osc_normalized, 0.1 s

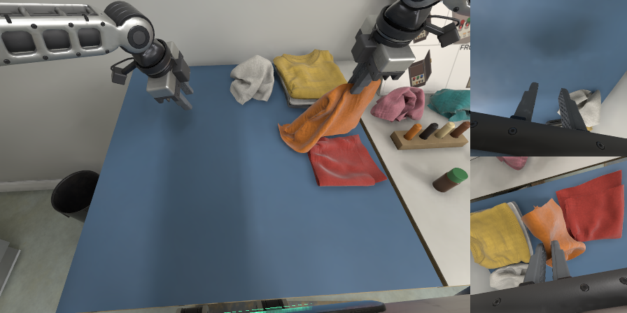R 499 -301 229, 19 0 -98, -98 2 -19, 11. L 559 71 170, 26 -28 -93, 95 -10 29, 33. Base. Head -5 55. Camera 112 -6 546, 57 -5 -82, -9 -100 0

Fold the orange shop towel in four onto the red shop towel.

[-0.015, -0.002, -0.023, -0.001, -0.014, 0.000, 0.91, 0.000, 0.000, 0.000, 0.000, 0.000, 0.000, 0.40, 0.000, 0.000, 0.000, 0.000, 0.000]
